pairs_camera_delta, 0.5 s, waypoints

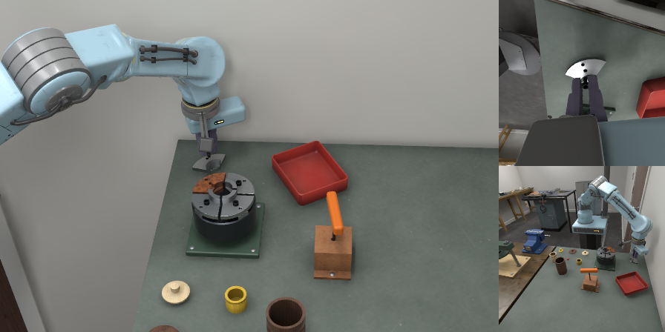R -82 -35 1541, 5 73 68, 94 -26 22, 9. Camera 1058, -5 -74 -68

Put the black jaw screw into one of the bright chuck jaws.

position x=+1 y=+3 z=+6 rotation rx=+0.0 ry=+0.0 rz=-0.1 grip=-9
